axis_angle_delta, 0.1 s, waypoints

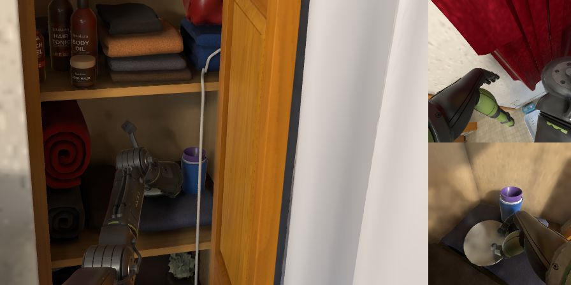R 730 -525 64, 62 9 -78, 14 -99 0, 17, tips 16 24 125, 15 69 125, 6 43 74, -10 40 66, -21 39 59. L 71 364 283, 0 0 -100, -100 0 0, 96, tips 15 12 123, 21 -106 124, 4 -106 125, -13 -107 122, -28 -104 102. Camera -782 -198 923, 86 -27 -43, -27 -96 4

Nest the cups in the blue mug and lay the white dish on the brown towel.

right position: -0.1 0.1 -0.4; gripper: 1.2; thumb: 0.0 0.4 -0.1; index: 0.1 -0.9 -0.2; middle: 0.0 0.0 -0.2; ring: 0.0 0.0 -0.2; little: 0.0 0.1 -0.2
left position: 0.0 0.0 0.0
